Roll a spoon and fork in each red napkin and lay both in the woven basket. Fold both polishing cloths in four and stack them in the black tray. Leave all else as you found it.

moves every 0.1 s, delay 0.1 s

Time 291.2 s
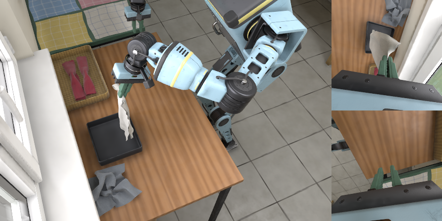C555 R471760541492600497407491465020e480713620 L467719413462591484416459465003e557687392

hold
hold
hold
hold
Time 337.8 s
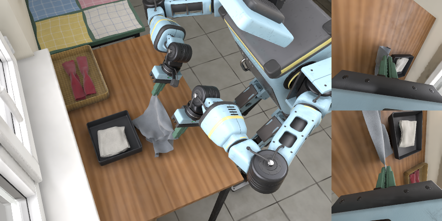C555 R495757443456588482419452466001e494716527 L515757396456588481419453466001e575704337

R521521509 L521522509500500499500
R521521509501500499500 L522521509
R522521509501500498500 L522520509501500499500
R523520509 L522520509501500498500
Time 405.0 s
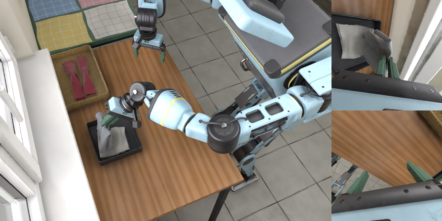C555 R487753489500600500404500529108e506703565 L446752405429568481434427482008e549710372

L481495494499499502500
L486505496
L492516497
L498518499
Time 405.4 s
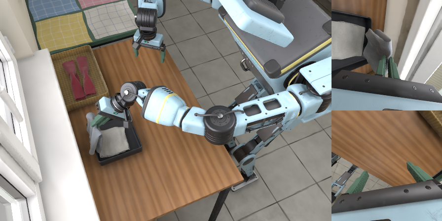C555 R487753489500600500404500529108e506703565 L439751403429567480435426482008e546708378

L502514501
L502507501
hold
hold
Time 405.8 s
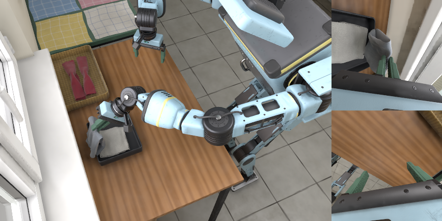C555 R487753489500600500404500529108e506703565 L439756403428567480436426482008e547712379

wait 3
L501500500
L504500501
L508501502
L512503504500501500500
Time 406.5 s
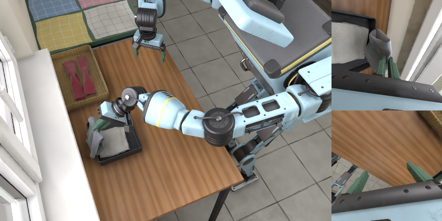C555 R487753489500600500404500529108e506703565 L440757403428567480436426482008e547712378

L514504504
L515505504
L514507504
L514509505500501499500
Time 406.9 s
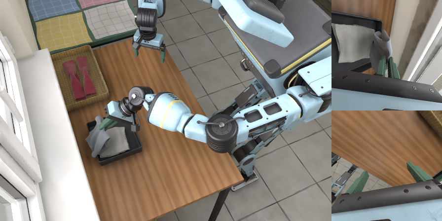C555 R487753489500600500404500529108e506703565 L446758405428567480436425482008e549713373

L514509504
L513510503e503501493
L513511503
L512511503500501499500
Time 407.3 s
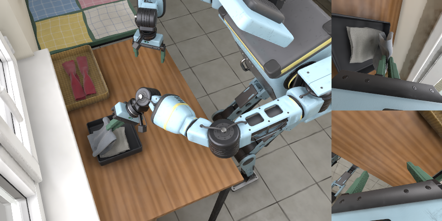C555 R487753489500600500404500529108e506703565 L451762407428567481435426483008e551714369

L512512503
L511512503500500499500
L511513503500500499500
L510513502500501499500
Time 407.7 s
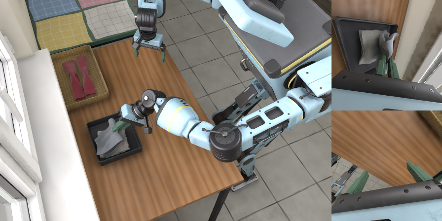C555 R487753489500600500404500529108e506703565 L456767408429568482434427483008e552717367

L510514501500501499500
L509514502501500498500
L509514502
L507511501
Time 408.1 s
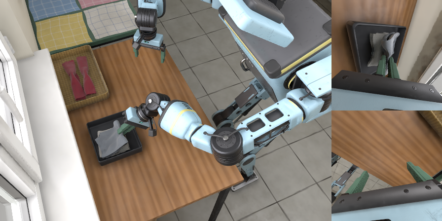C555 R487753489500600500404500529108e506703565 L461773409430570483433428483008e554720365

L506509501500501500500
L503504501
hold
hold
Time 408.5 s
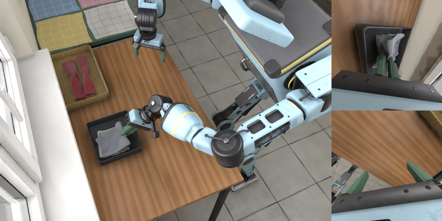C555 R487753489500600500404500529108e506703565 L463776409430570483432428483008e555722365

hold
hold
hold
L500500500500500500515
L500500500500500500511
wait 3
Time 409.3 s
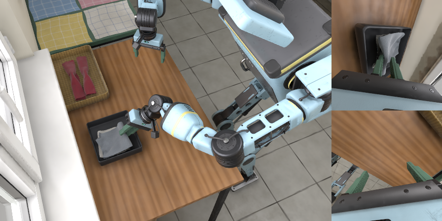C555 R487753489500600500404500529108e506703565 L463776409430570483432428483019e555722365

hold
L504500501500500499500
L509498502500500498500
L512493503500500497500
L513489504501500496505
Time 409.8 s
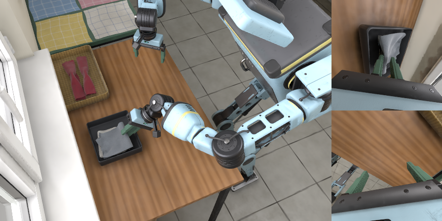C555 R487753489500600500404500529108e506703565 L465776410432571483431430483019e555722364

L512485503502499494500
L511484501502499492511
L510483501502499492500e498484498
L510483500502499491512
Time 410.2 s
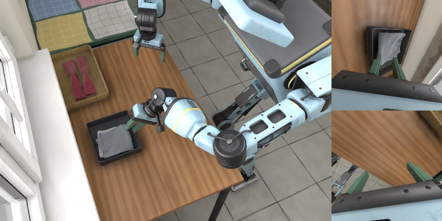C555 R487753489500600500404500529108e506703565 L470769411439577485425437481030e555718362

L510483499502498490500
L510483499503497490511
L509482499503497490500
L509483497503498490506
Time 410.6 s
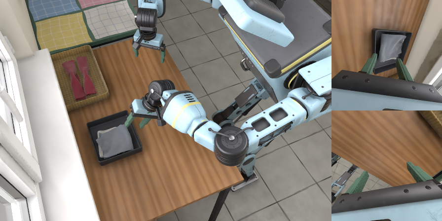C555 R487753489500600500404500529108e506703565 L474762411450586486418449476053e554712361

L508486497502498491500
L506490498502498493500
L503495500
hold
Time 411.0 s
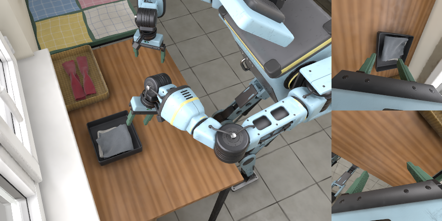C555 R487753489500600500404500529108e506703565 L477757410461591488413459472059e554708362

hold
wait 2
L510497495501498497507
L521493489503496494519
L532488482504493491500
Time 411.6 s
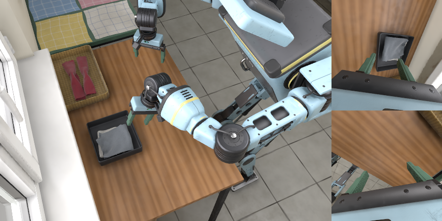C555 R487753489500600500404500529108e506703565 L479756409463592488413461471066e554707361

L540486478505491489512e517491474
L544489476506490488500
L544493476506490488505
L544496475505489490500
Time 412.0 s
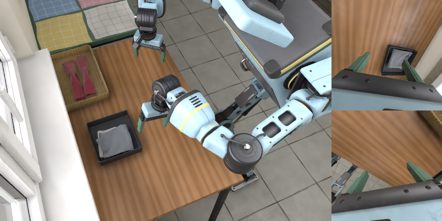C555 R487753489500600500404500529108e506703565 L495751400478597491412476458091e561705350

L545499474504488492504
L545501474503487494500
L544501474503487494505
L544500474504487494500e537500475
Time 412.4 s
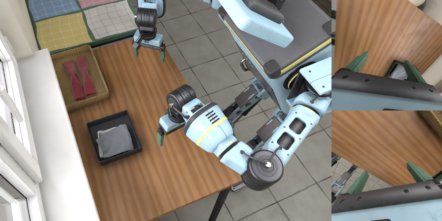C555 R487753489500600500404500529108e506703565 L514750389490599495419489442100e574706338

L543501474504488494503e540498476
L536500478503490495500
L527501484502492496500
L514500491501496497500
